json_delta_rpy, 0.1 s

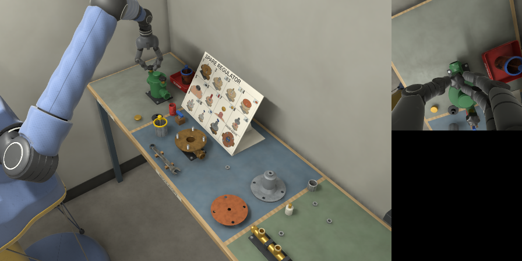R 860 126 154, 0 0 -100, 82 -58 0, 21, tips 0 -22 176, 15 22 178, -15 21 177. Base. Camera -140 -1196 1233, 51 52 -68, 70 -72 -2

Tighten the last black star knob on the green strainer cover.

{"arm": {"rotation": {"roll": 0.2, "pitch": 0.1, "yaw": -11.8}, "grip": 0.04, "thumb": {"thumb_x": 0.0, "thumb_y": 3.2, "thumb_z": -3.1}, "index": {"index_x": 0.0, "index_y": -3.1, "index_z": -2.1}, "middle": {"middle_x": 0.0, "middle_y": -3.3, "middle_z": -2.1}}}
